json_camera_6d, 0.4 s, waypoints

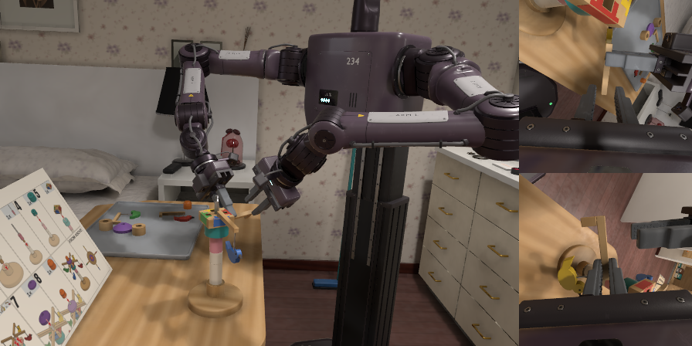R -71 99 978, 45 84 -32, 52 -53 -67, 9. L -13 73 968, -51 53 67, -46 -83 31, 26. Base. Camera 520, 4 -97 -25
{"right": {"position": [-0.071, 0.099, 0.978], "rotation": [0.732, -0.135, 0.668, 0.516, -0.532, -0.672], "gripper": 0.009}, "left": {"position": [-0.013, 0.073, 0.968], "rotation": [-0.728, 0.147, -0.670, -0.457, -0.832, 0.314], "gripper": 0.026}, "base": [0.000, 0.000, 0.000]}

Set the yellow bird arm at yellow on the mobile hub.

{"right": {"position": [-0.072, 0.099, 0.978], "rotation": [0.732, -0.135, 0.668, 0.515, -0.532, -0.672], "gripper": 0.000}, "left": {"position": [-0.033, 0.093, 0.994], "rotation": [-0.729, 0.141, -0.670, -0.456, -0.830, 0.321], "gripper": 0.026}, "base": [0.000, 0.000, 0.000]}
